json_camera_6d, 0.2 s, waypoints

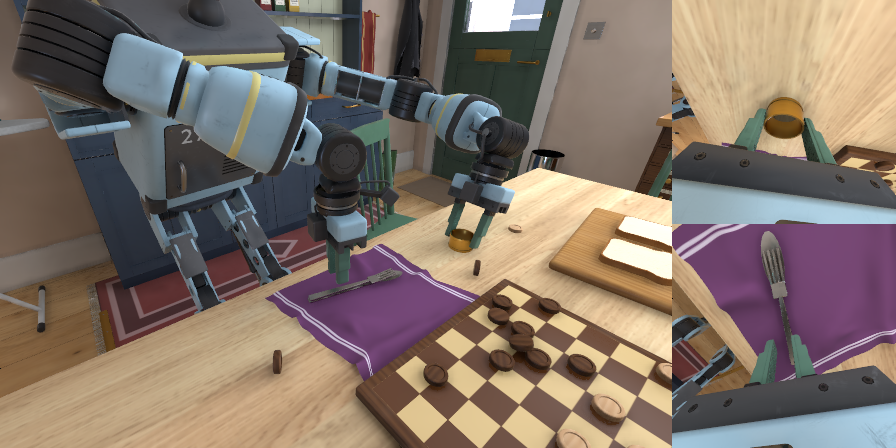R 4 80 577, 2 88 48, 41 43 -80, 22. L 266 26 709, -26 92 28, 59 38 -71, 50. Base. Camera 388, -1 -88 -48
{"right": {"position": [0.004, 0.080, 0.577], "rotation": [0.913, -0.209, 0.351, 0.408, 0.432, -0.804], "gripper": 0.022}, "left": {"position": [0.266, 0.026, 0.709], "rotation": [0.766, 0.019, 0.643, 0.588, 0.383, -0.712], "gripper": 0.050}, "base": [0.000, 0.000, 0.000]}

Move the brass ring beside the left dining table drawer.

{"right": {"position": [0.003, 0.081, 0.577], "rotation": [0.913, -0.207, 0.352, 0.408, 0.435, -0.803], "gripper": 0.022}, "left": {"position": [0.266, 0.028, 0.709], "rotation": [0.765, 0.019, 0.644, 0.588, 0.387, -0.710], "gripper": 0.044}, "base": [0.000, 0.000, 0.000]}
